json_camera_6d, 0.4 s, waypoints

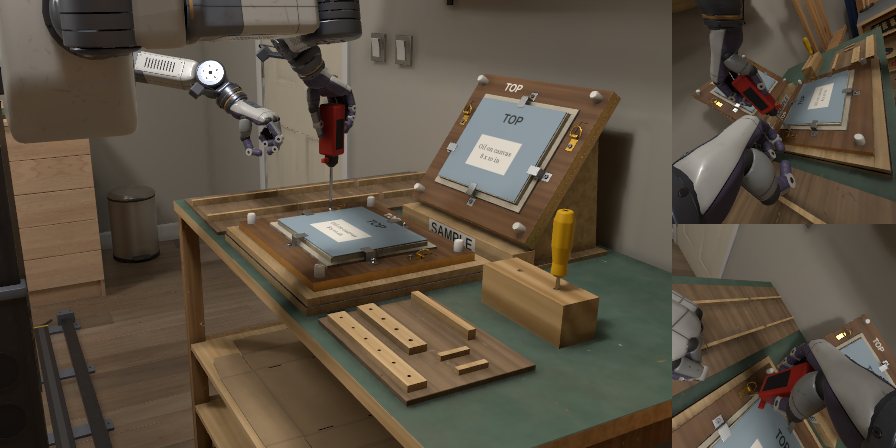R -18 -201 1505, 7 97 22, 62 -22 75, 35, tips 12 21 124, 20 71 125, 4 72 126, -13 72 121, -27 68 110. L -156 -149 1569, 19 97 13, -89 12 43, 5, tips 17 -33 106, 18 -61 108, 6 -43 74, -9 -40 65, -22 -39 59. Base. Camera 493, 0 -95 -30
{"right": {"position": [-0.018, -0.201, 1.505], "rotation": [-0.779, -0.085, 0.621, 0.623, -0.217, 0.752], "gripper": 0.035, "thumb": [0.012, 0.021, 0.124], "index": [0.020, 0.071, 0.125], "middle": [0.004, 0.072, 0.126], "ring": [-0.013, 0.072, 0.121], "little": [-0.027, 0.068, 0.110]}, "left": {"position": [-0.156, -0.149, 1.569], "rotation": [-0.405, 0.201, -0.892, -0.894, 0.117, 0.432], "gripper": 0.005, "thumb": [0.017, -0.033, 0.106], "index": [0.018, -0.061, 0.108], "middle": [0.006, -0.043, 0.074], "ring": [-0.009, -0.040, 0.065], "little": [-0.022, -0.039, 0.059]}, "base": [0.000, 0.000, 0.000]}

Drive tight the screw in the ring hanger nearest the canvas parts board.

{"right": {"position": [-0.018, -0.197, 1.506], "rotation": [-0.781, -0.083, 0.619, 0.620, -0.220, 0.753], "gripper": 0.020, "thumb": [0.016, 0.068, 0.103], "index": [0.020, 0.046, 0.116], "middle": [0.004, 0.059, 0.121], "ring": [-0.012, 0.064, 0.118], "little": [-0.027, 0.068, 0.110]}, "left": {"position": [-0.156, -0.150, 1.569], "rotation": [-0.405, 0.202, -0.892, -0.894, 0.117, 0.432], "gripper": 0.005, "thumb": [0.017, -0.033, 0.105], "index": [0.018, -0.061, 0.108], "middle": [0.006, -0.043, 0.073], "ring": [-0.009, -0.040, 0.066], "little": [-0.022, -0.039, 0.059]}, "base": [0.000, 0.000, 0.000]}
